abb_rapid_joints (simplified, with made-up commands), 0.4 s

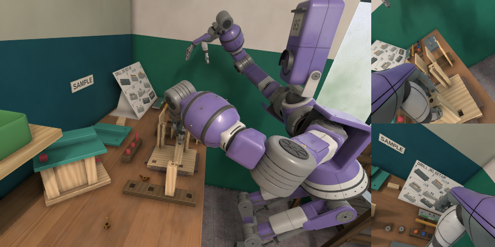R joints 152 54 -69 90 -103 109 -135, 527 -304 365, 0 0 -100, 97 -26 0, 96, tips 15 -12 123, 21 106 124, 4 106 125, -13 107 122. L joints 133 53 -86 92 121 -73 -44, 527 156 152, 0 0 -100, -12 99 0, 23, tips 15 -28 124, 24 -67 125, 5 -67 125, -10 -43 56. Torso joints 308. Base. Camera 472 753 516, 6 -89 -45, -99 -12 11
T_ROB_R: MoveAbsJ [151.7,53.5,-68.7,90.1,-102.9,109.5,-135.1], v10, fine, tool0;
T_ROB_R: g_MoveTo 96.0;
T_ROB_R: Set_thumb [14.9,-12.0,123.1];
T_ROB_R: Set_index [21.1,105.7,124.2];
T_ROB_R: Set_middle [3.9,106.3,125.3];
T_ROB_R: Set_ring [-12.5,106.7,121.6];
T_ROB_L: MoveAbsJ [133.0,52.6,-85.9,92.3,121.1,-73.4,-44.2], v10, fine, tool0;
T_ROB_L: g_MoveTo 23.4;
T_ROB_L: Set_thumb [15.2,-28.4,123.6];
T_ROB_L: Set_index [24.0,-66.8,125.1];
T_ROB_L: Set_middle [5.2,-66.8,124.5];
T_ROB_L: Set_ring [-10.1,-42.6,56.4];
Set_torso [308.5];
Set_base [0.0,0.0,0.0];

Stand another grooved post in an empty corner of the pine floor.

T_ROB_L: MoveAbsJ [131.9,51.8,-84.6,92.9,123.3,-75.7,-48.8], v50, fine, tool0;
T_ROB_L: g_MoveTo 8.7;
T_ROB_L: Set_thumb [19.4,-65.4,106.5];
T_ROB_L: Set_index [21.3,-46.2,117.9];
T_ROB_L: Set_middle [5.0,-48.1,116.4];
T_ROB_L: Set_ring [-10.1,-42.6,56.3];
Set_base [0.0,0.1,0.0];
